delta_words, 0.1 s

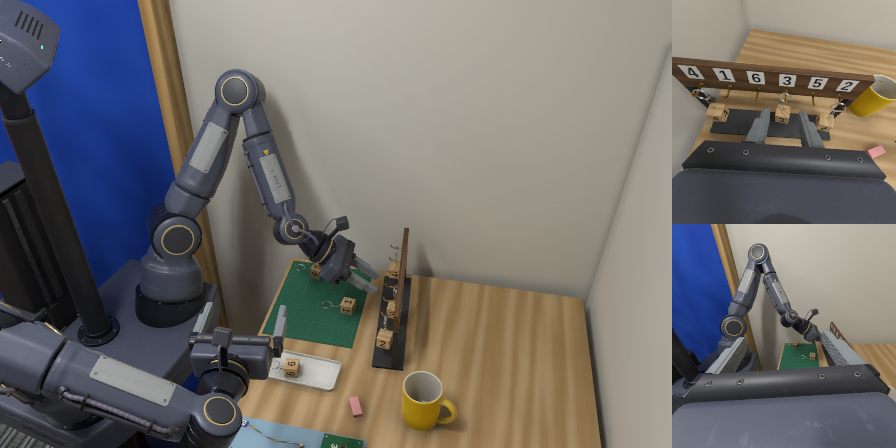R -160 709 690, 8 7 99, 100 -1 -8, 110. L 65 941 1009, 81 58 -14, -17 0 -99, 40. Camera 1883, -1 61 79, 100 2 0

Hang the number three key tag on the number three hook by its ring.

R tipaway 0 L left 29 up 15 away 5 tipaway 0
